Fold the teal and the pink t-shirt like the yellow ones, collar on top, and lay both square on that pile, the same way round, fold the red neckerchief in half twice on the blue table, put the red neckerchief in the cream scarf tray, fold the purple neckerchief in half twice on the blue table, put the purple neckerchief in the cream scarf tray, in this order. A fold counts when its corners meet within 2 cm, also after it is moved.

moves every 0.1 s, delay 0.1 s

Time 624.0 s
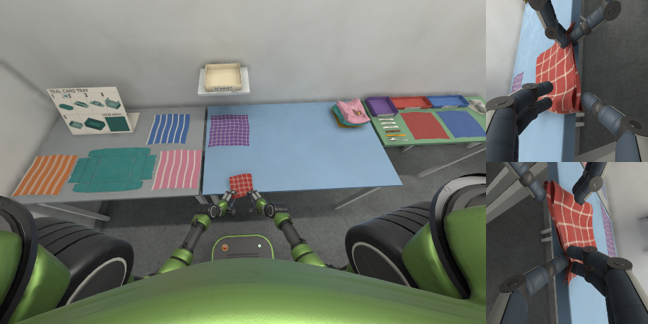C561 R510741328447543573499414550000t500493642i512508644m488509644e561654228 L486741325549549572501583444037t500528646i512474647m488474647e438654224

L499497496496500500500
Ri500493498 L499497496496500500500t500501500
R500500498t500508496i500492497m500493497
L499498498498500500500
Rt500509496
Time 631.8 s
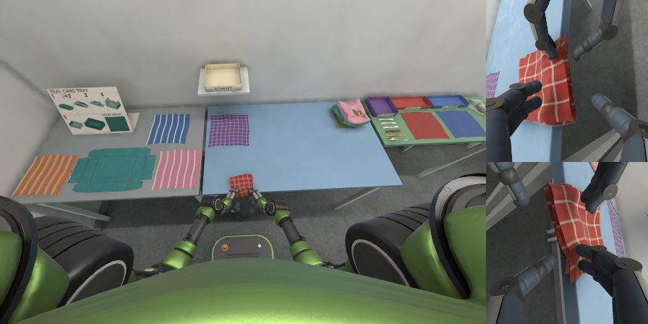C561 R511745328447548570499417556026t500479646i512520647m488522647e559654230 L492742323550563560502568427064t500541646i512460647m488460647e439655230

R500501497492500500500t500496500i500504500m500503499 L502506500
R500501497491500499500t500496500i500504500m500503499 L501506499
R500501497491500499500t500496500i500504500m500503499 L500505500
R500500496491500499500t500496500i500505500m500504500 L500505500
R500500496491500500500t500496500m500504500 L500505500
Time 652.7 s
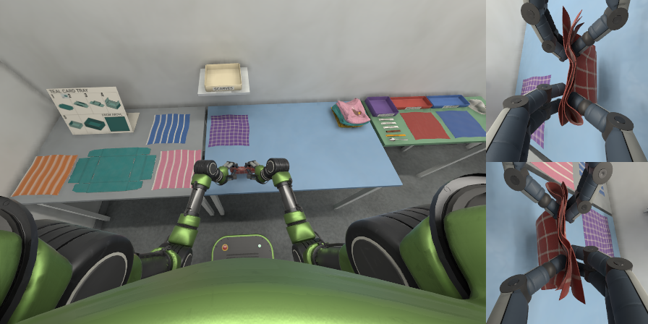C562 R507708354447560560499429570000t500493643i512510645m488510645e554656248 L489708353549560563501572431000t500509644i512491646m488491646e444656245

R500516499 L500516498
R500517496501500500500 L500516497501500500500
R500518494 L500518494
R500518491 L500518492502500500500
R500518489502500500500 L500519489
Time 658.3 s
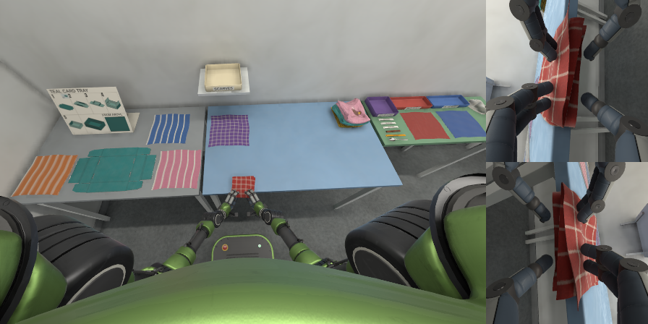C561 R507747329446530579500406535038t500472646i512526647m488528646e561655233 L489747328549530582501594466037t500527645i512474647m488472646e438655230

R501499502487500500500m500501500 L500499502487500500500
R500499502487500500500t500496500i500504500m500502500 L500499502487500500500t500504500i500496500m500496500
R500499503487500500500m500503500 L500499502487500499500t500503500
R499499502487500499500t500497500i500504500m500504500 L500499503487500499500t500504500i500496500m500496500
R500499503488500500500t500496500i500504500m500504500 L500499503488500499500t500504500i500496500m500495500
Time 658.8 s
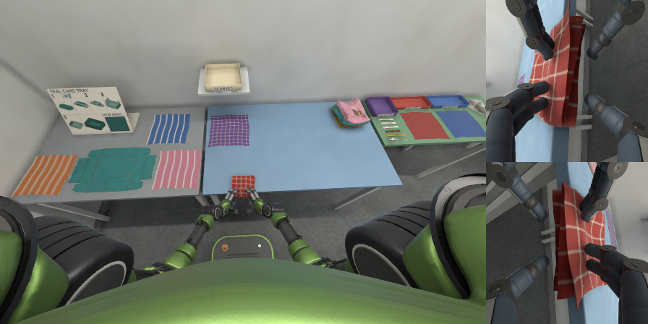C561 R507747329446543573499414551047t500468646i512531647m488532647e560655233 L489747329549543576501587450046t500532646i512469647m488468646e439655231

R500499503488500499500t500496500i500504500m500504500 L500499503489500500500t500504500i500496500m500495500
R500499502489500500500t500496500i500504500m500505500 L500499502489500500500t500504500i500496500m500494500
R500499502490500500500t500496500i500504500m500505500 L500499502490500500500t500504500i500496500m500495500
R500500502491500500500t500496500i500505500m500505500 L500499502490500500500t500504500i500496500
R500500502491500500500t500496500 L500500502491500500500t500504500i500496500
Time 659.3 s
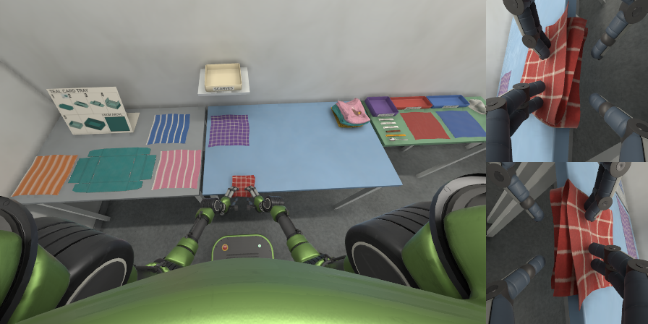C561 R507747330447554565499423563058t500463646i512536647m488539647e558655236 L489747330549554568501578438058t500538646i512464647m488461647e440656233

R500499502492500500500t500496500i500504500 L500500502492500500500t500504500i500496500m500498500
R500499501492500500500t500496500i500504500m500502500 L500500502493500500500t500504500i500496500m500497500
R500499501493500499500t500496500i500504500m500502500 L500499502493500499500i500496500m500497500
R500500501494500499500t500496500i500504500m500503500 L500499501494500499500t500504500i500496500m500496500
R500500501495500500500 L500499501494500500500
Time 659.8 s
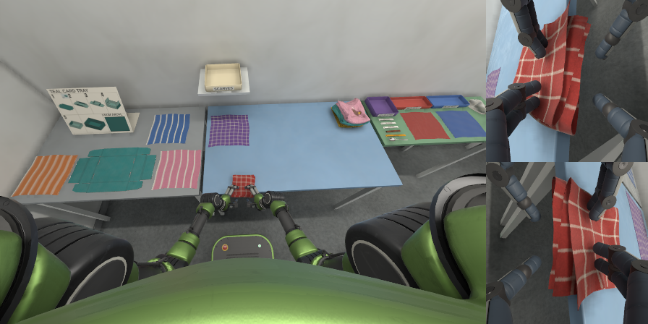C561 R507747331447561559499430571068t500457646i512542647m488543647e557656239 L489747330550560562502571430068t500543646i512459647m488457646e442656237

R500499501495500500500m500502500 L500499501495500500500t500502500
R500497500 L500497501
R500494500 L500495500
R500492499m500499500 L500492499
R500490498 L500490498m500501500
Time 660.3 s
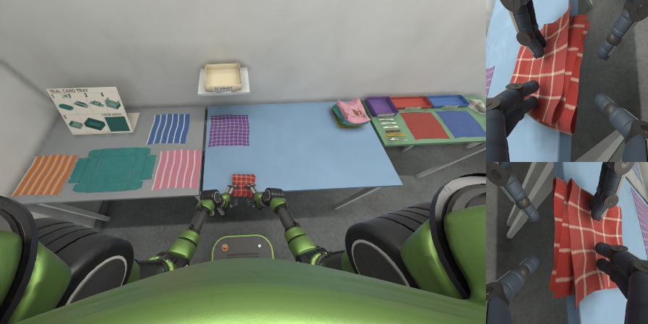C562 R507747331447564556499433575073t500455646i512544647m488546647e556656241 L489747331550564559502567426072t500545646i512457647m488455646e442656238

R500489498 L500488497
R500488497m500499500 L500488497
R500487498 L500488497
R500488498 L500488497
R500489498 L500489498
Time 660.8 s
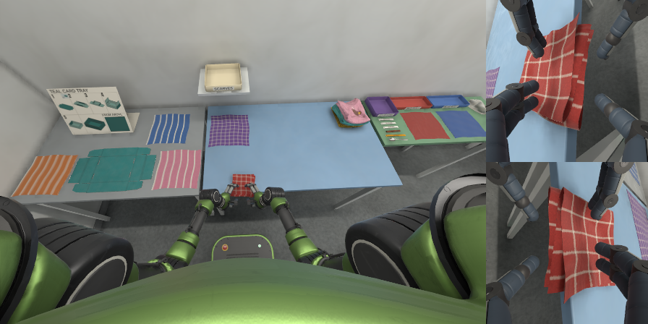C561 R507742330447564556499434575072t500455646i512544647m488545647e557656239 L489742330550564559502567426072t500545646i512457647m488456646e442656236

R500491498 L500490499
R500493499 L500493499
hold
hold
hold
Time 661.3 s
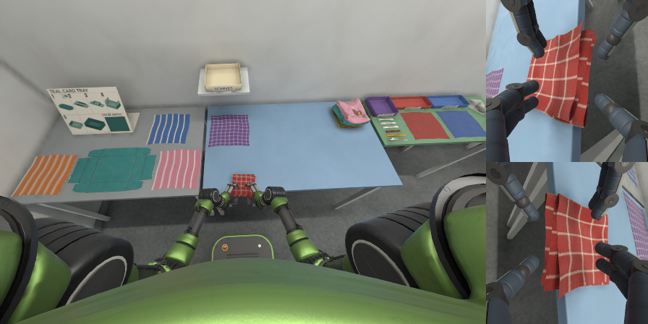C561 R507740330447564556499434575072t500455646i512544647m488545647e558656237 L489740330550564559502567426072t500545646i512457647m488456646e441656234

hold
R500496498501500500500t500501500m500499500 L501501497
R501494498502500500500t500500499 L502502496
R501492497503500500500t500505500i500496500m500496500 L503504494
R502492497503500500500t500502500i500498500m500498500 L503504493
R502492497503500500500t500506500i500495500m500495500 L503505492
R502492498504500500500t500501500i500499500m500499500 L503506492
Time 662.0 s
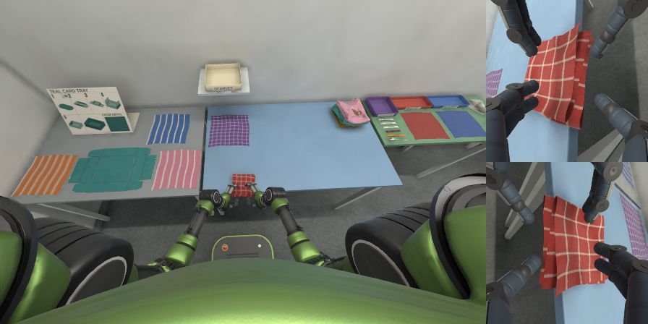C561 R508738330447563557499432573067t500458645i512542647m488542647e558655235 L490741329550564559502567426072t500545646i512457647m488456646e441656234

R502492498504500500500t500499500m500499500 L503506493
R502493498504500500500t500499500m500499500 L503506493
R502494498504500500500 L503506494
R502495497504500500500t500501500i500499500 L502507494
R502496498505500500500t500505500i500496500m500497500 L501507496
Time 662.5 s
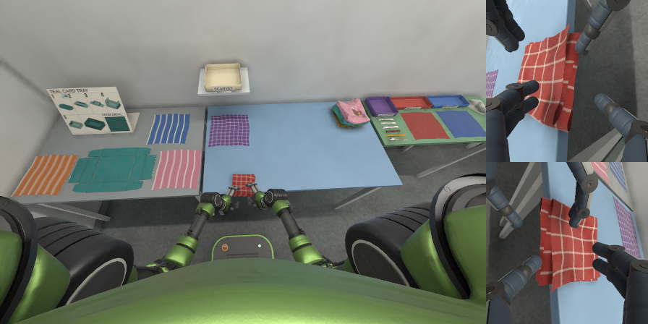C561 R508735329447560560499428570065t500459645i512540647m488540647e559655232 L491743326550564559502567426072t500545646i512457647m488456646e440656233

R502496498506500501500t500502500i500498500m500498500 L501506496
R501498499507500501500t500506499i500496499m500495499 L500506497
R501499498508500500500t500502500i500498500m500497500 L500506497
R500501499509500500500t500505500i500496500m500496500 L500505498
R500502499510500500500t500501500 L500504498
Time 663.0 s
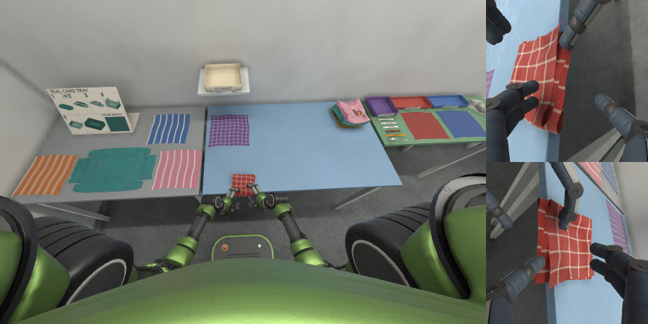C561 R509734329447555565499423564056t500464645i512537646m488536646e560654228 L491746325550564559502567426072t500545646i512457647m488456646e440656233

R500505500510500500500t500505500i500496500m500496500 L500504499
R500506499510500500500t500501500i500498500m500498500 L500504499
R500507499509500500500t500505500i500497500m500497500
R500507500508500500500t500499500i500499500m500500501
R500506501m500501500
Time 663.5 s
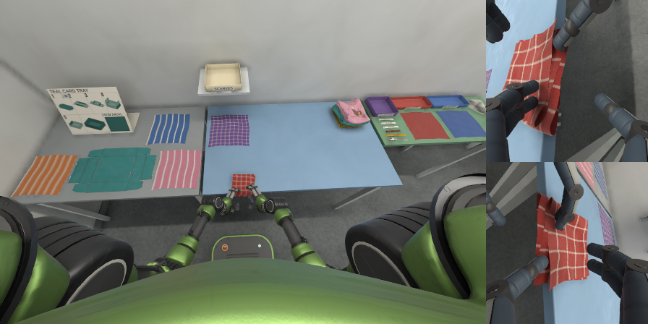C561 R509735329447546571499416554049t500467645i512533647m488533646e561653227 L491747325550563559502567426072t500545646i512457647m488455646e441656234

R500506501i500501500m500501500
R500505501 Lm500502500
R500505501
R500504502499500500500
R500503502
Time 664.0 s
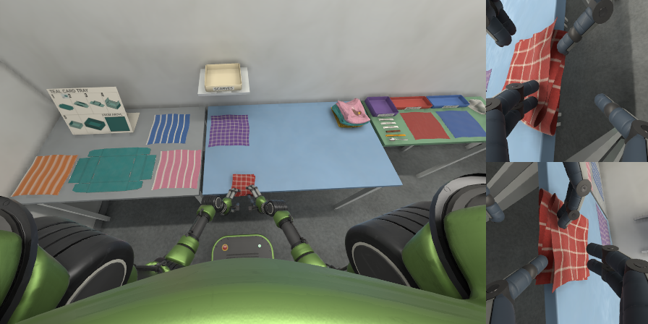C561 R509738330447543573499413550050t500466645i512533647m488533647e561654228 L491747325550563559502567426072t500545646i512457647m488455646e440656234

R500503503 Lm500503501
R500503503
R500503503
R500502503
R500502503 Lm500504500
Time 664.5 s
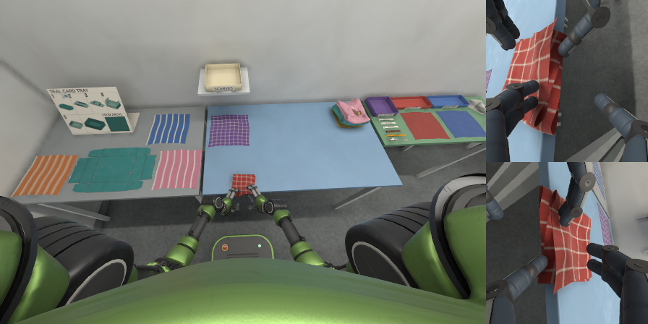C561 R509739331447543573499414551050t500466645i512533647m488533647e560654229 L491747325550563559502568426072t500545646i512457647m488455647e440656234

R500501503
R500501502
hold
Lm500504500
hold
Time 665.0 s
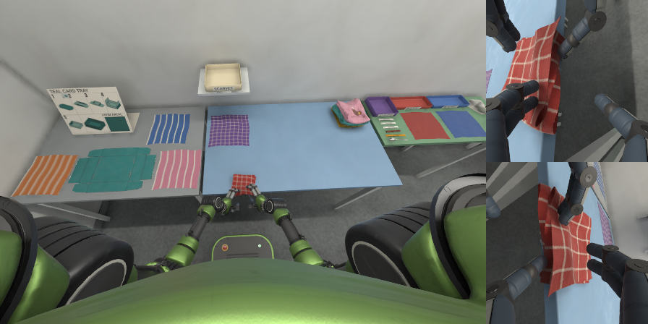C561 R509740332447543573499414551050t500466645i512533647m488533647e560654230 L491747325550563559502568426072t500545646i512457647m488455647e440656234

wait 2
R500500501
hold
R500500502t500499501 Lm500504500
hold
R500499502
Lm500505500
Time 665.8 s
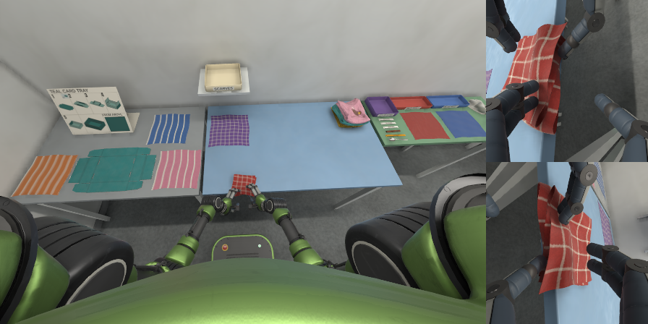C561 R509740333447543573499414551051t500465646i512533647m488533647e560655231 L491747325550563559502568426072t500545646i512457647m488456647e440656234

hold
Rt500501500 Lm500505499
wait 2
Rt500502499 L499501499m500504500
hold
L497501498
L497500498
Rt500502500 L496500498
L496500498
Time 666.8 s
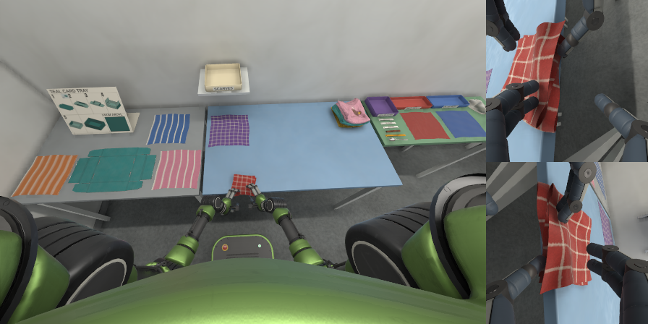C561 R509740333447544573499414551051t500465645i512533647m488533647e560655231 L490747324550563559502568426071t500545646i512457647m488456646e440656234

L496500498m500504501
L496500499
Rt500503500 L496500499
L496501499
L496501499
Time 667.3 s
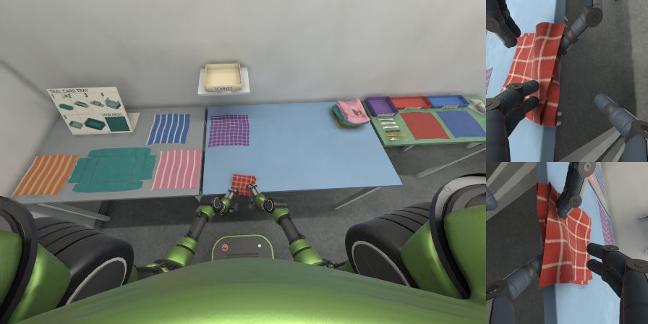C561 R509740333447544573499414551051t500465645i512533647m488533647e560655231 L489747324550563559502568426071t500545646i512457647m488456647e440656233

L496501499m500504500
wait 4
Lm500504499
R499499500
R499499499
R500498497
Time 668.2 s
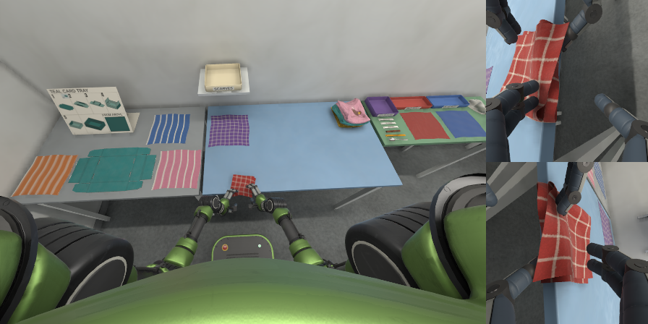C561 R509740333447544572499414551050t500466645i512533647m488533647e560655231 L488747324550563559502568426071t500545646i512457647m488456646e441656233

R500498496
R500498494
R500498493
R500498492t500499500
R500497492t500498500
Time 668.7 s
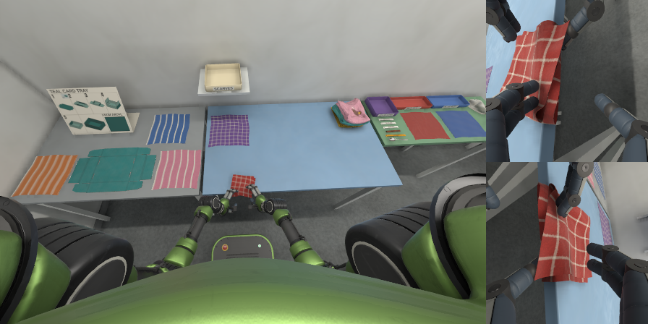C561 R509739331447543573499414551048t500468645i512533647m488533647e560654230 L488747324550563559502568426071t500545646i512457647m488456646e441656232

R500497492501500500500 Lm500504501
R500497492
R500497492500500500500t500498500i500501500m500501500
R500498492499500500500
R500498493497500500500t500497500i500503500m500503500
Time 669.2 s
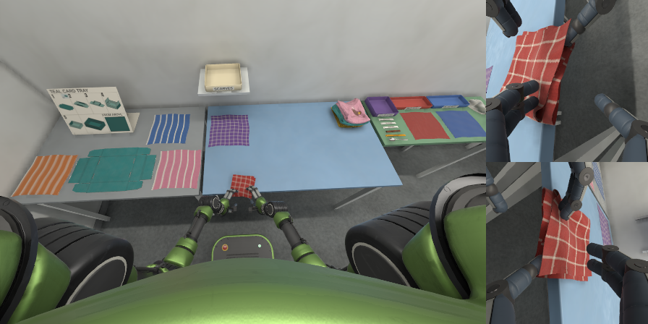C561 R509738328447543573499413550050t500466645i512533647m488533647e562654227 L488747324550563559502568426071t500545646i512457647m488456647e441656232

R500498494495500500500 Lm500504500
R500498495493500500500t500496500i500504500m500504500 L500500500
R500498496492500500500 L500499500
R500499497491500500500t500496500i500504500m500504500 L500497499
R500500499491500500500 L500495499
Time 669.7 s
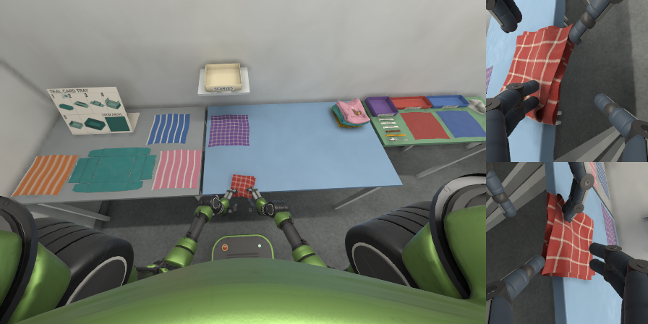C561 R509738326447548570499417556058t500462645i512537647m488537647e562653226 L488747324550563559502568426071t500545646i512457647m488456647e440656232

R500501500491500500500t500496500i500505500m500505500 L500494500
R499501501491500500500 L500493500
R499502501491500500500t500496500i500505500m500504500 L500492500m500499500
R499503501492500500500i500503500 L500491500m500497500
R499503501493500500500m500502500 L501489501
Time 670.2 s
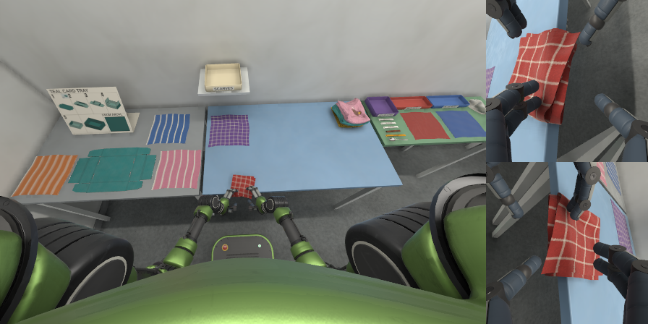C561 R509738326447556564499424565068t500457645i512542647m488542647e560654228 L488745324550564559502567426070t500545646i512457647m488459647e440656231

L501488502
L501488502
L502488502
L502490501
hold
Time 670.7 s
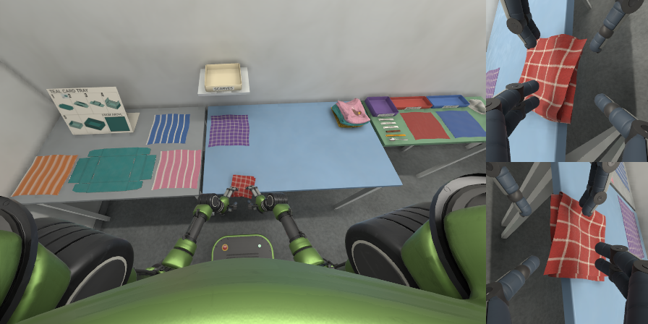C561 R509739326447560560499429570071t500455645i512544647m488544647e559655231 L488741324550564559502567426071t500545646i512457647m488457647e440655230

hold
L500499500
hold
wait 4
Re500504499 L500499499e499504498
Re501507497 Le499507496
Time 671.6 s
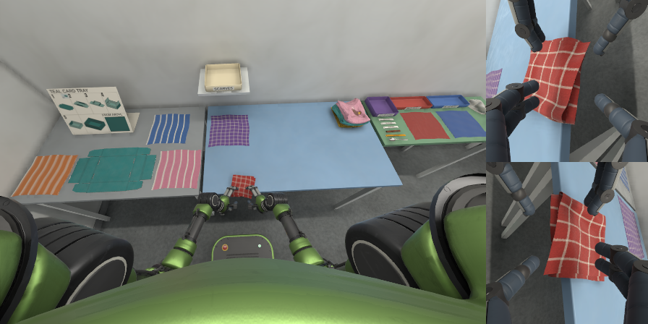C561 R509739326447560560499429570071t500455645i512544647m488544647e559655231 L488739325550564559502567426071t500545646i512457647m488457647e440655230

Re502512495 Le499512495
Re502515493 L500498500e498515494
Re502518492 Le498518493
R500499499e503521491 Le498521492
Re503523491 Le498524491
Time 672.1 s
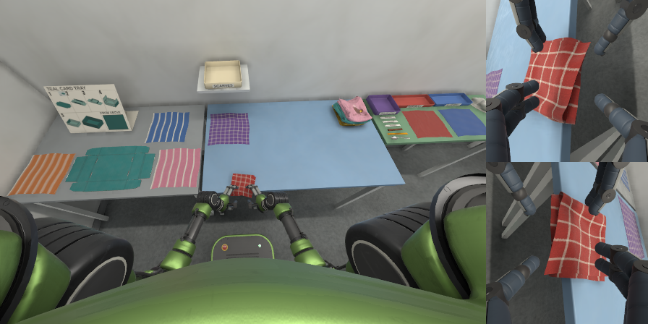C561 R508732327447560560499429570071t500455645i512544647m488544647e559651230 L488732326549564559502567426071t500545646i512457647m488457647e439652229

Re503525491 Le498526491
Re502526491 Le498527492
Re502527492 Le498527492
Re502527493 Le498527493
Re502527494 Le498527494
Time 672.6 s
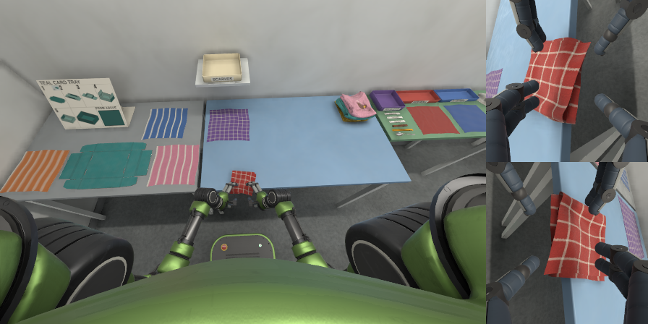C561 R508720327446560559498429570071t500455645i512544647m488544647e562649228 L488720326549564560503567426071t500545646i512457647m488457647e439650225

Re502527494 Le499527495
Re501527495 Le499527496
Re501525496 L500500499e499525496
R500500500e501522497 L500501499e499522497
Re501518498 Le499518498
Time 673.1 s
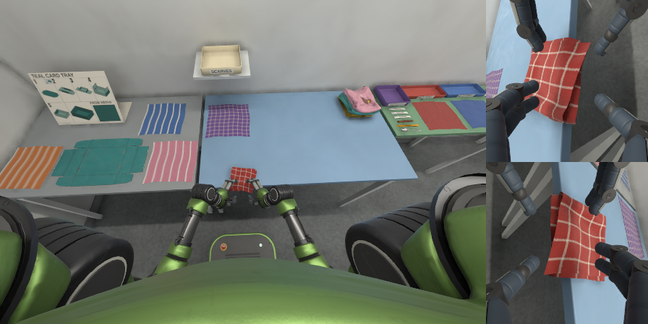C562 R511712328446560560498429570071t500455645i512544647m488544647e564651226 L490712327549564560503567426071t500545646i512457647m488457647e441653224

Re500514499 Le500514499
hold
hold
hold
hold
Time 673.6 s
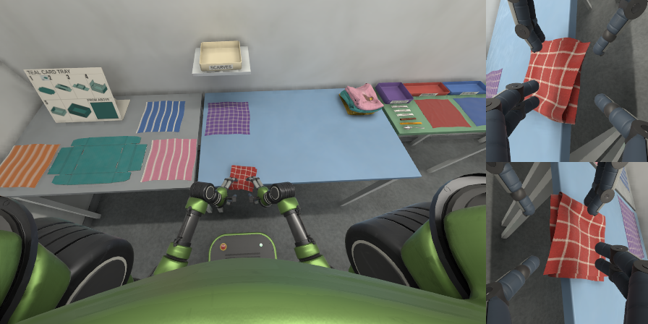C561 R502708325447560560499429570071t500455645i512544647m488544647e556653221 L482709323550564559502567426071t500545646i512457647m488457647e432654221

R501501496502500500500i500499500m500499500 L498500502500501502500
R502501492503500500500t500501500 L496500504501502504500
R503502488504499500500t500505500i500497500m500496500 L494500506501504507500
R504502487505499500500t500502500m500498500 L494501506501505508500
R503503487505499500500t500506500i500495500m500495500 L494501507502506509500
R503503487505500500500t500501500i500498500m500498500 L494501507502506510500
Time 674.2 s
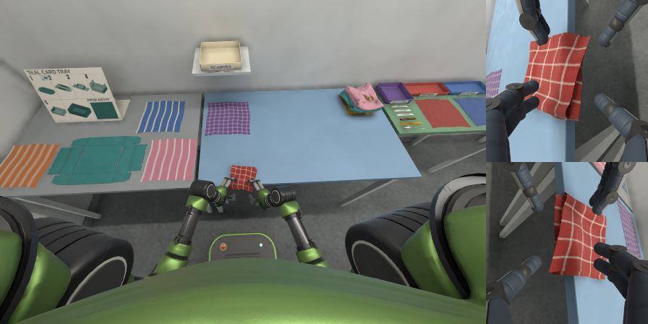C561 R503709322446558562498426567066t500458645i512542647m488541647e557652218 L481709325548566558496568427071t500545646i512457647m488457647e432655222

R503504487505500500500m500499500 L493501507502506511500
R503505487506500500500t500501500i500499500m500499500 L493502507502507511500
R503506488507500500500t500501500 L493503507502507512500
R502507489507500500500 L494503507502507512500
R502507490508500500500t500505500i500496500m500496500 L495503506502507512500
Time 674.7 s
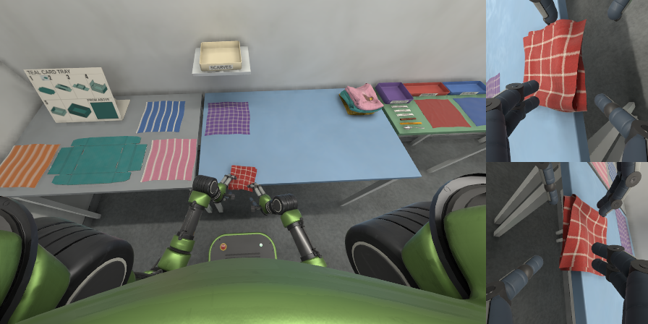C561 R504711317446553566498421562062t500460645i512539647m488539647e560649211 L478710328543571556480568429071t500545646i512457647m488457647e433656227

R501508491509500500500t500503500 L495503505502506511500
R501509491511500500500t500504500 L496504504502506510500
R501511491513500500500t500509498i500493499m500493499 L497504503502505509500
R501513491514500500500t500503500i500498500m500498500 L498505502501505508500
R500515492515500501500t500507499i500494499m500494499 L498505501501504506500
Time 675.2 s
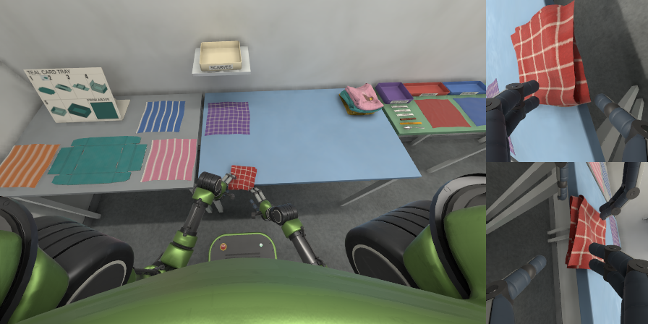C561 R505714314446544572498414551052t500466645i512535647m488535647e564646207 L476711330538575554464566434071t500545646i512457647m488457647e433656230

R500516493516500501500t500500501i500499500m500499500 L499506501501503505500
R500518493516500501500t500505499i500495499m500495499 L499506500
R500518495516500500500t500500501i500498501m500498501 L500507500
R500518496515500500500t500504500i500497500m500497500 L500508500
R500518499514500500500t500499501i500498501m500498501 L500508500
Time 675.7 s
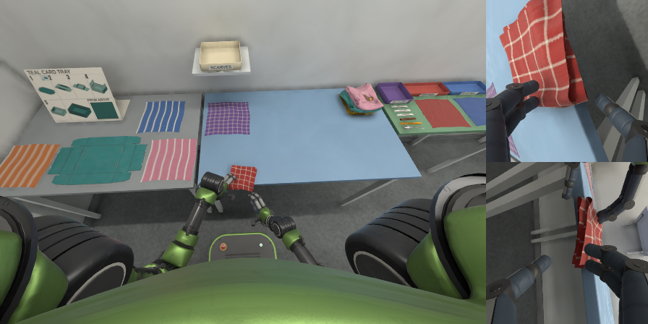C561 R505720312446528579499405532041t500472645i512530646m488530646e569645207 L476714330535577554458564436071t500545646i512457647m488457647e433656231

R500519500513500500500t500504499i500497499m500497499 L500508500
R500519502511500501500t500500501i500498500m500498500 L500508500
R500520503510500501500t500505499i500497499m500497499 L500508500500500499500
R500519506508500501500t500500501i500499501m500499501 L499506499
R500517507507500500500t500505499i500497500m500497500
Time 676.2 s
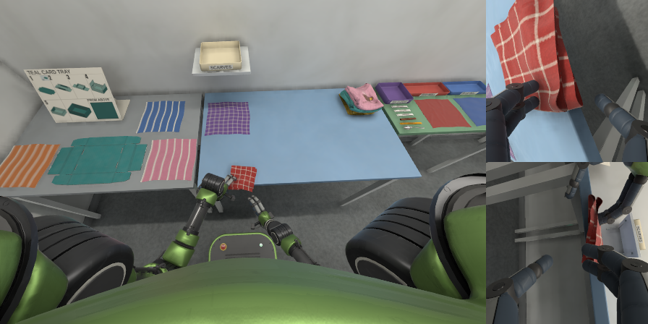C561 R505727312446513583500401516036t500474645i512527646m488527646e570647212 L476717331535577554458564436071t500545646i512457647m488456647e433656231

R500512509505500500500t500499501i500499501m500499501
R501508510504500499500t500499500i500499500
R500504513
R500502515 L500501500m500502500
R500500516 Li500502500
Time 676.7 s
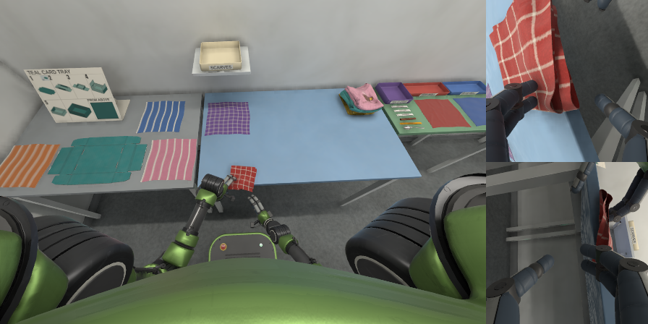C561 R505731316446507584499400508034t500474645i512525647m488525647e566650217 L475717331536576554458565436073t500545646i512455646m488455647e433656231

R500499515 Lm500503500
hold
R500497505
R500494501499500500500 Li500502500m500503500
R500490499
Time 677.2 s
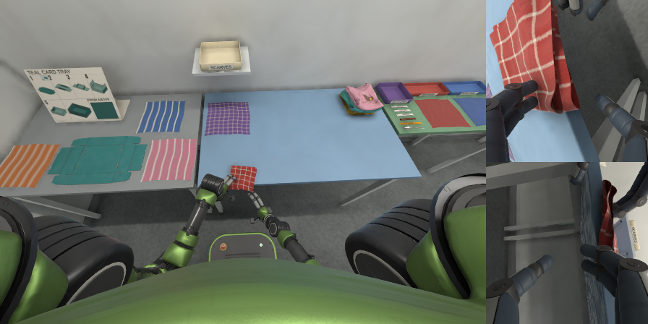C561 R505731321446507584499400508034t500474645i512525647m488525647e562651218 L476717331536576554458565436073t500545646i512455646m488455646e433656231

R500487497 Li500503501
R500485497 Lm500503500
R500486497 Lm500504500
R499486498 Li500503500
R499488498
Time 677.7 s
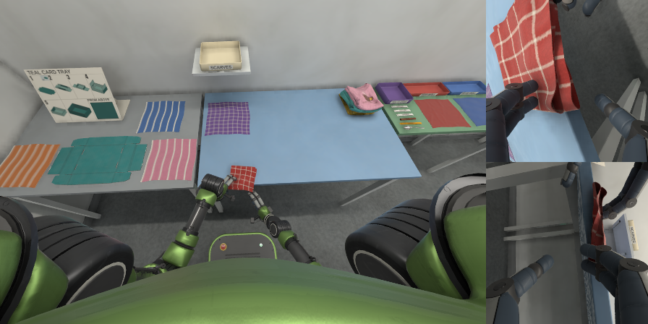C561 R505727320446508584499400509034t500474645i512525647m488525647e564650215 L476717331536576554458565436072t500545646i512456647m488455646e433656231

R499489498
R500490499
R500490500
R500490500
R500491499
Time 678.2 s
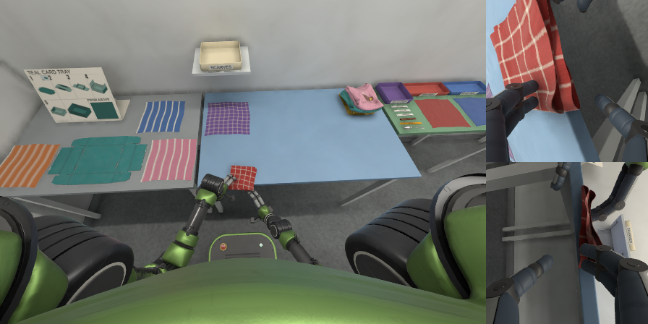C561 R505722320446508584499400509034t500474645i512525647m488525647e565649213 L476717331536576554458565437072t500545646i512456647m488456646e433656231

R500491499
R500492499
hold
Lm500504501
hold
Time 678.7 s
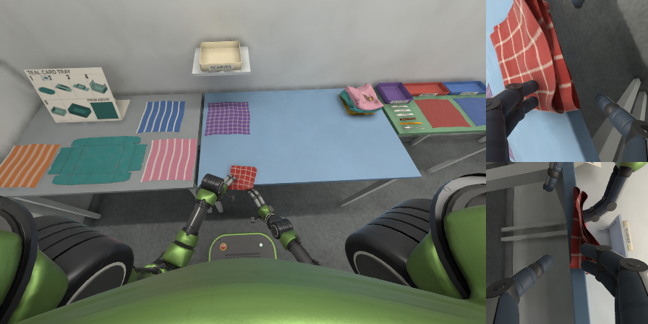C561 R505719319446508584499400509034t500474645i512525647m488525647e566648211 L476717331536576554458565437072t500545646i512456647m488456646e433656231

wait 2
R499500501 Lm500504500
R498500503
R497499505
R497499506
R497499506
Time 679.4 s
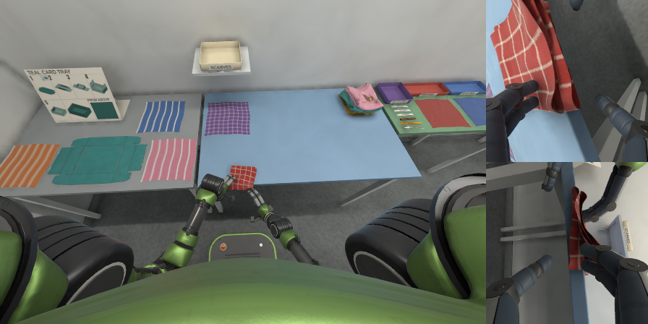C561 R504719320446508584499400509034t500474645i512525647m488525647e566648212 L476717331536576554458565437072t500545646i512456647m488456647e433656231

R497500505
R497500505
R497500505
R497501506
R498502506
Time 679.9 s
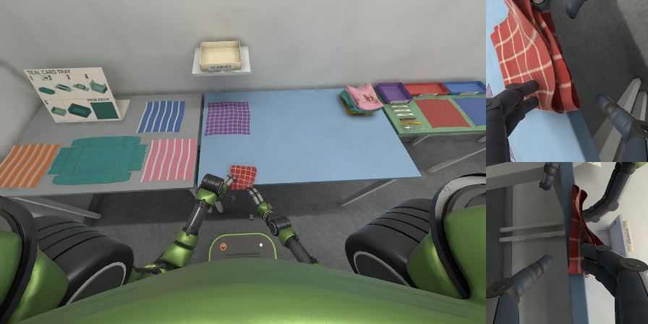C561 R503719322446508584499400509034t500474645i512525647m488525647e565649213 L476717331536576554458565437072t500545646i512456647m488456647e433656231

R498503506
R498503505
R499503504
R499503503 Lm500504500
R500503502 Lm500504499
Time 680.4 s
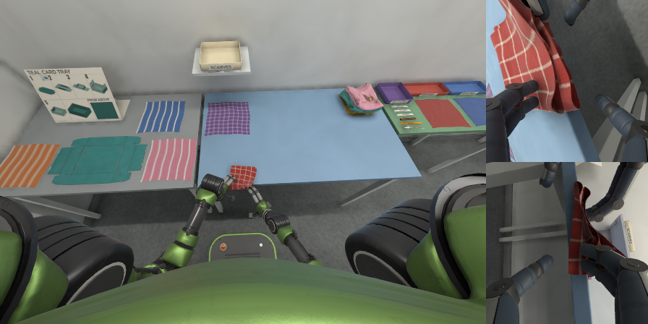C561 R502720324446508584499400509034t500474645i512525647m488525647e564650215 L476717331536576554458565437072t500545646i512456647m488456647e433656231

R500503502 Li500503499
hold
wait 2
R499500502m500498499 Li500502500
Li500502501
Rm500498499 Lm500503501
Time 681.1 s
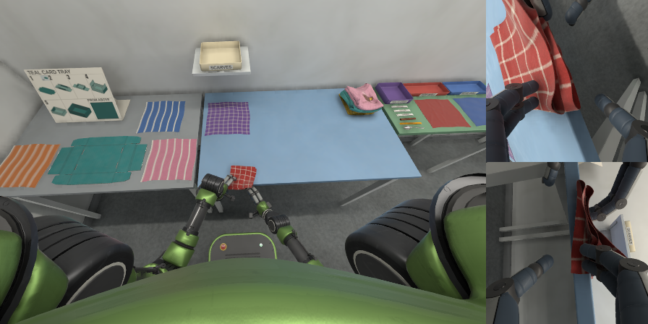C561 R503721325446508584499400508035t500474645i512525647m488526647e564650216 L476717331536576554458565436071t500545646i512456646m488456646e433656231

Rm500498500
hold
R499501501
R499502501m500499501
R499503501
R499503501
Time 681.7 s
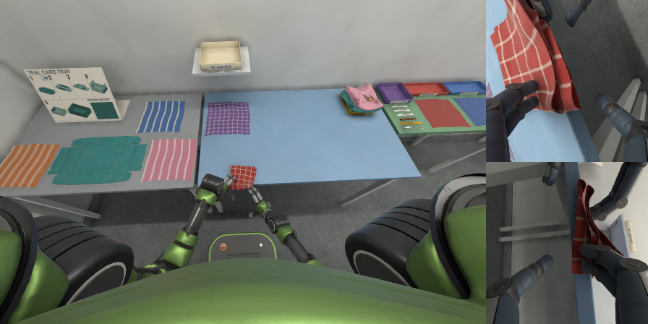C561 R503721325446508584499400509034t500474645i512525647m488525646e564650216 L476717331536576554458565437072t500545646i512456647m488456647e433656231

R499503502
R498503502
R498503502
R498503502
R499503502 Lm500504500
